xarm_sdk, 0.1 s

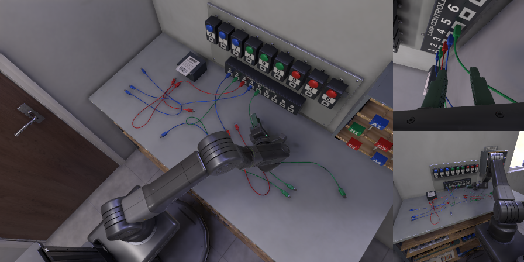R 737 -91 99, 66 72 -20, 21 -44 -87, 30. Base. Camera 229 -345 1145, 25 37 -90, 66 -74 -12
arm.set_servo_cartesian([736.8, -90.8, 99.3, -103.1, -26.6, -36.7])
arm.set_gripper_position(231)
base.move(0.0, 0.0, 0.0)

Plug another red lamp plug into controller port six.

arm.set_servo_cartesian([706.2, -97.8, 103.5, -112.5, -38.5, -26.1])
base.move(0.2, 0.0, 0.0)
